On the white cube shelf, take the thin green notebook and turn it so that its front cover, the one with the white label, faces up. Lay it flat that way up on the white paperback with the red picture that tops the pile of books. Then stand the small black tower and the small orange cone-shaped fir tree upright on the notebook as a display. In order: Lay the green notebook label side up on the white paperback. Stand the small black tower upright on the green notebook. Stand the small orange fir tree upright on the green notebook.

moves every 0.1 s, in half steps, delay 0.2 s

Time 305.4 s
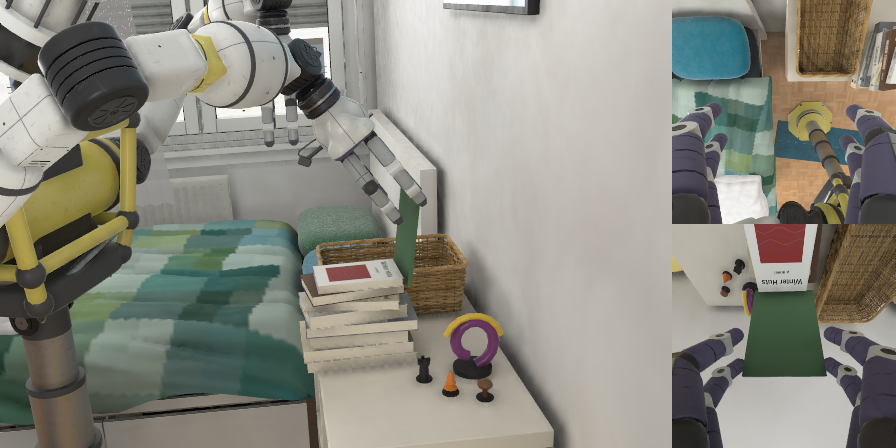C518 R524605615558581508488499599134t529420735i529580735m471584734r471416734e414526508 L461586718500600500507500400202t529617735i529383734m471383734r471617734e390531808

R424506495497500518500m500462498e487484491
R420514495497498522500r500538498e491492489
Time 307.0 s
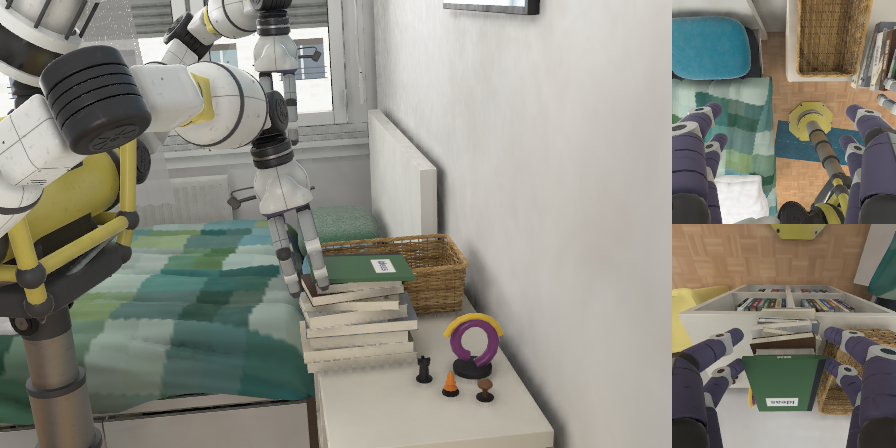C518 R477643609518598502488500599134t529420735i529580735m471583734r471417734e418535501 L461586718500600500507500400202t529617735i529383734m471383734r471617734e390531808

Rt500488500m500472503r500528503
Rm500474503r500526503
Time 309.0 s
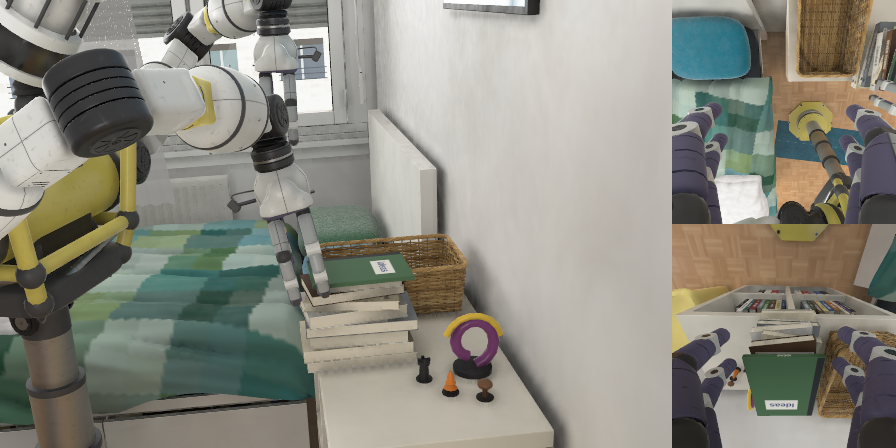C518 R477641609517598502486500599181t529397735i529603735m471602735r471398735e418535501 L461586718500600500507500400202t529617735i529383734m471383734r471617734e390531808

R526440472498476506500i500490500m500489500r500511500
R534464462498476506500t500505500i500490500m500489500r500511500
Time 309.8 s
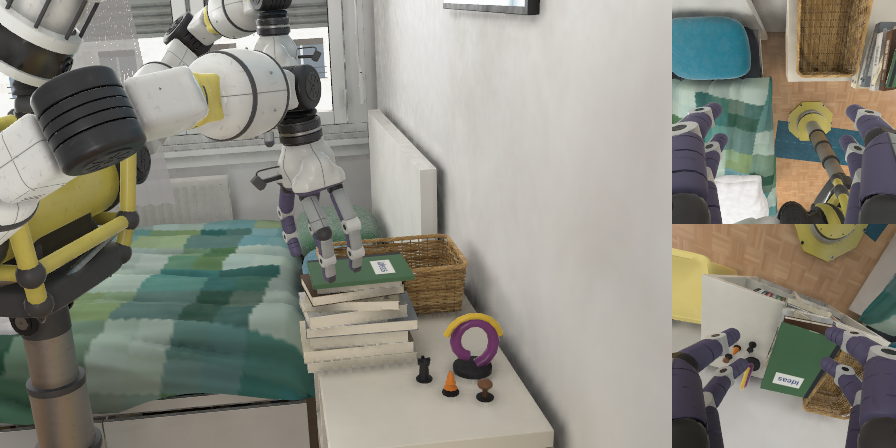C518 R491629593510599505453501588136t529417735i529578735m471576735r471424735e418541490 L461586718500600500507500400202t529617735i529383734m471383734r471617734e390531808

R541506450496480502500t500509500i500489500m500488500r500512500
R543506451496480502500t500509500i500489500m500488500r500512500
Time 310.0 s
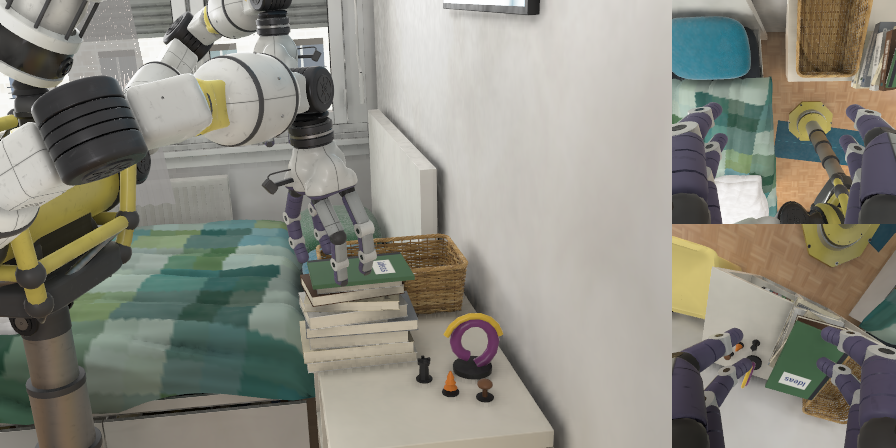C518 R495629588509600504446501584125t529422735i529572735m471569735r471431735e419544488 L461586718500600500507500400202t529617735i529383734m471383734r471617734e390531808

R543508453496482502500t500509500i500488500m500488500r500512500
R543508453496480502500t500511500i500488500m500488500r500512500
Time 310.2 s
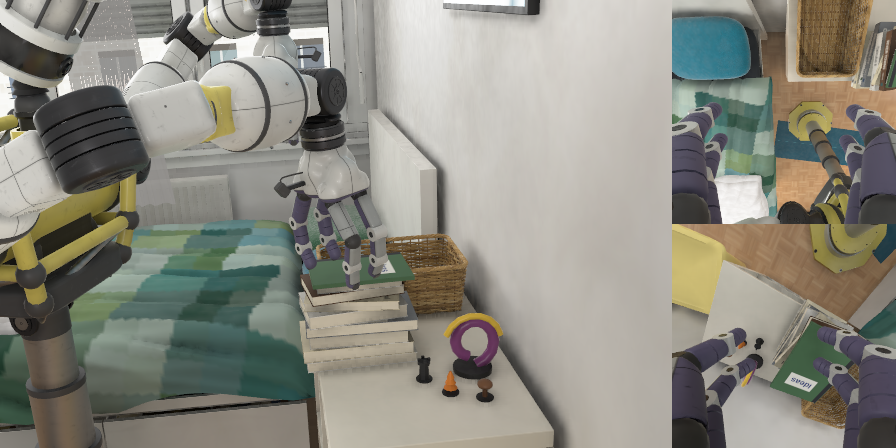C518 R500630582507600504439501580112t529428735i529565735m471562735r471438735e420547487 L461586718500600500507500400202t529617735i529383734m471383734r471617734e390531808

R545508453496480500500t500511500i500488500m500488500r500512500
R545512453496480502500t500512500i500488500m500488500r500512500e508512504
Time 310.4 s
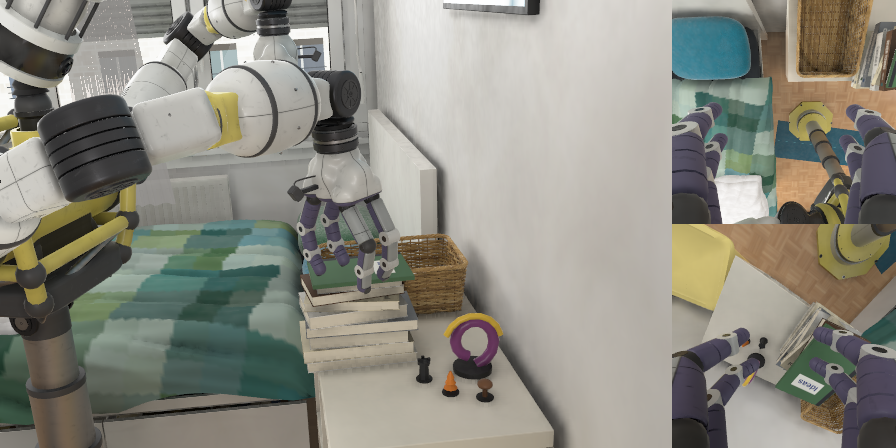C518 R504631577505600504433500575099t529434735i529558735m471555735r471445735e421550486 L461586718500600500507500400202t529617735i529383734m471383734r471617734e390531808

R545514457496480502500t500512500i500487500m500487500r500513500e509514509
R547516461496480500500t500512500i500487500m500487500r500513500
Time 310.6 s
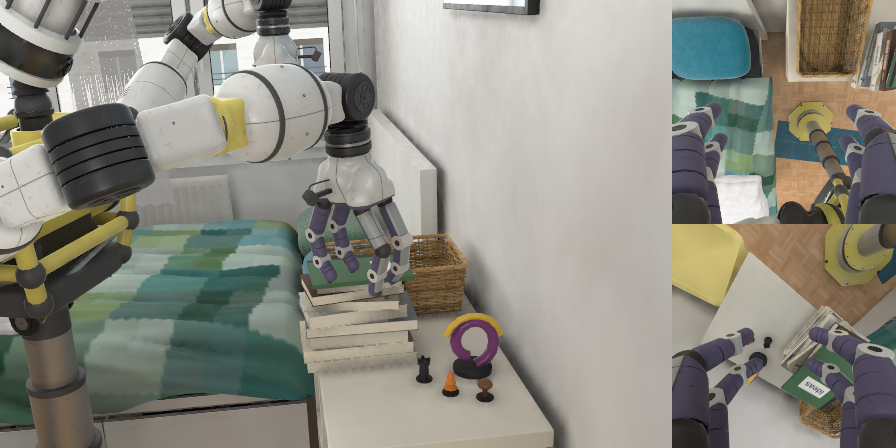C518 R509632572504600504427500569085t529441735i529551735m471548735r471452735e422552487 L461586718500600500507500400202t529617735i529383734m471383734r471617734e390531808

R550522463494480500500t500512500i500487500m500488500r500513500
R552526469496480500500t500513500i500489500m500494500r500506500
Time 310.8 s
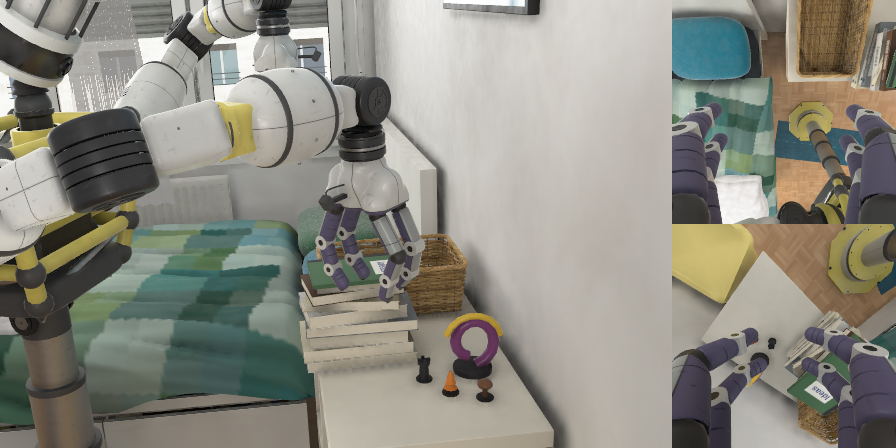C518 R514634567502600503422500563069t529449735i529543735m471540735r471460735e423554488 L461586718500600500507500400202t529617735i529383734m471383734r471617734e390531807

R551532483496482500500t500513500i500494500m500495500r500505500
R546540497496486500500t500503499i500498499m500498499r500502499
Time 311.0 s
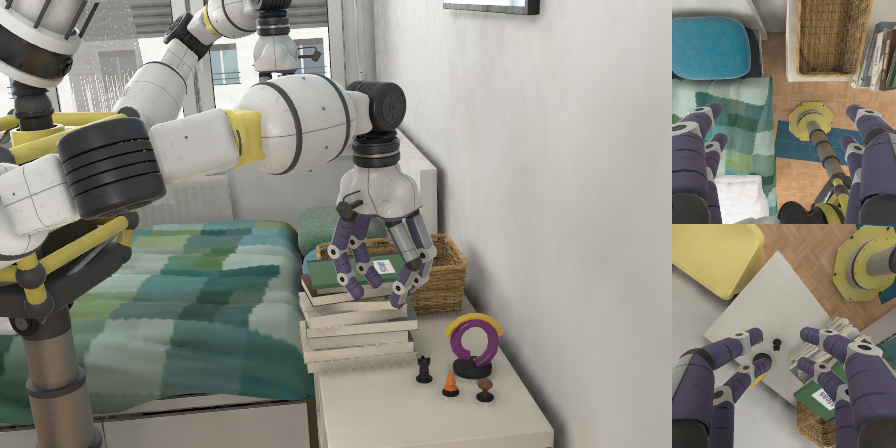C518 R520636564501600503417499556054t529457735i529536735m471534735r471466735e425558490 L461586718500600500507500400202t529617735i529383734m471383734r471617734e390530807

R541546511496490498500t500502499i500493498m500493498r500507498
R535552520496494498500t500501500i500498500m500498500r500502500
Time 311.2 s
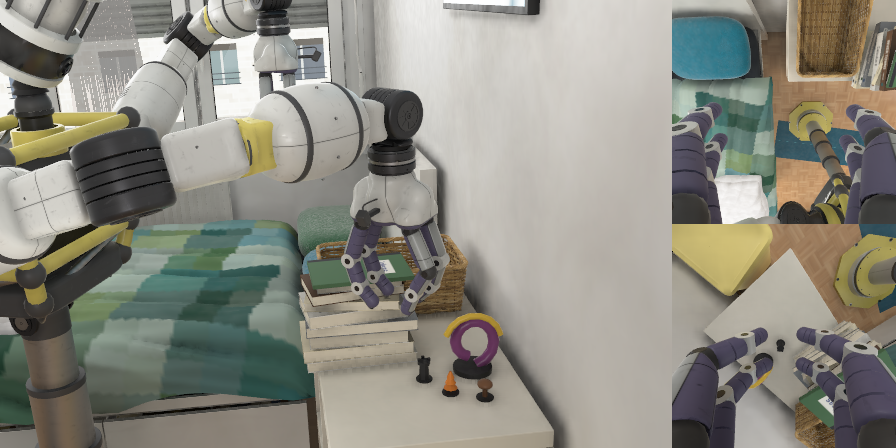C518 R525640563499600502414498551045t529463735i529533735m471533735r471468735e428561495 L461586718500600500507500400202t529617735i529383734m471383734r471617734e390530807

R531554522496496496500t500507500i500494499m500495499r500505499
R525558522498496496500t500509498i500491497m500492497r500508497
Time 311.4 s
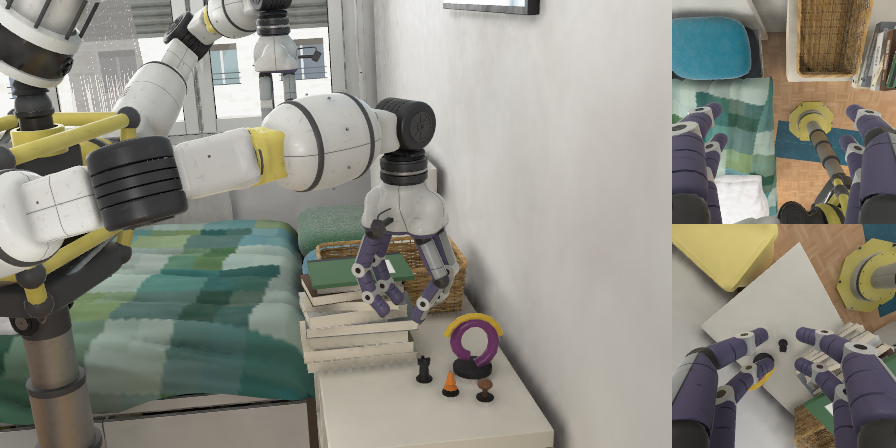C518 R529646564498600502413498549042t529463734i529530734m471529734r471471734e431565499 L461586718500600500507500400202t529617735i529383734m471383734r471617734e390530807

R521560519498496496500t500502500i500502500m500502500r500497500
R515564515t500500501
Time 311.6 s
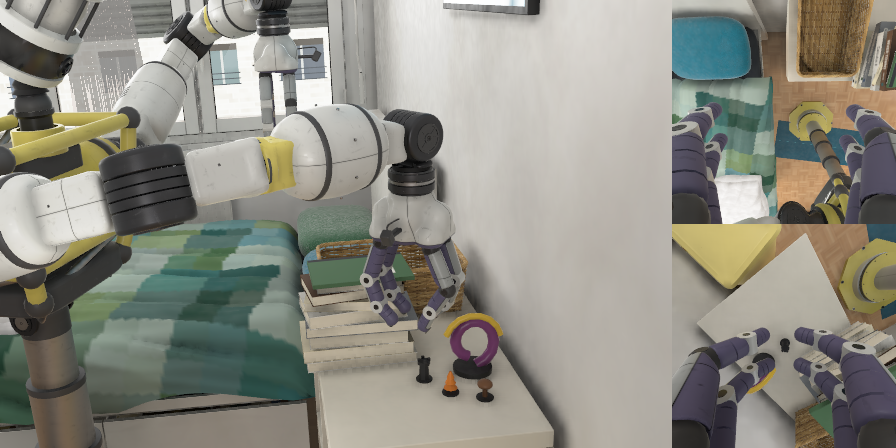C518 R531650566499600501412498547037t529466734i529529734m471528734r471472734e432567501 L461586718500600500507500400202t529617735i529383734m471383734r471617734e390530807

R509558511
R504546506500500498500i500503501m500503501r500497501
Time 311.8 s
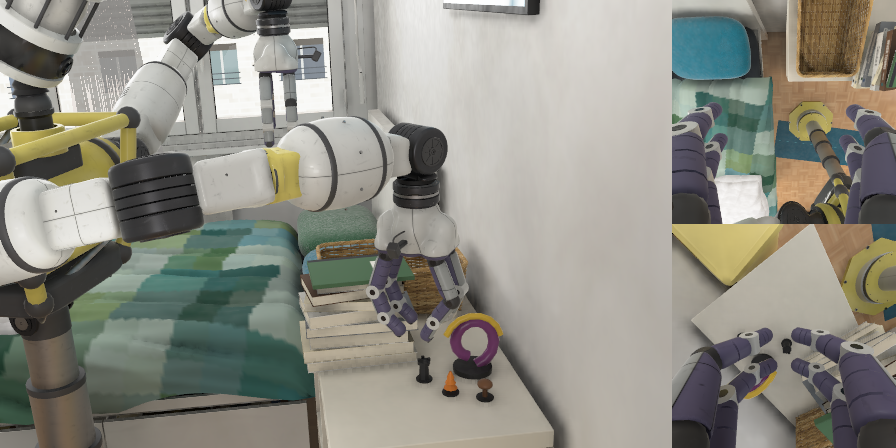C518 R533659568499600500411499546035t529468734i529529733m471529733r471471733e434573505 L461586718500600500507500400202t529617735i529383734m471383734r471617734e390530807

R502532502
hold
